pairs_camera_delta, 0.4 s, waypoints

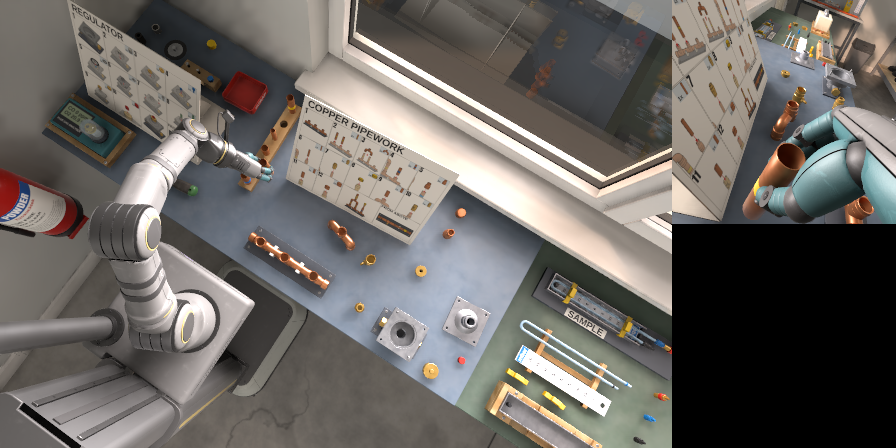R -183 -149 1044, 29 -13 95, 71 70 -12, 17, tips 13 24 104, 18 53 105, 3 53 105. Base. Camera 1176, 2 -19 -98

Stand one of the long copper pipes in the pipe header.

position x=-22 y=+135 z=-3 rotation rx=-0.9 ry=+3.5 rz=+20.1 grip=-15 thumb thumb_x=+1 thumb_y=+5 thumb_z=-1 index index_x=+0 index_y=-3 index_z=-1 middle middle_x=+0 middle_y=-1 middle_z=+0 | base forward=+0 left=+0 turn_left=+0.0
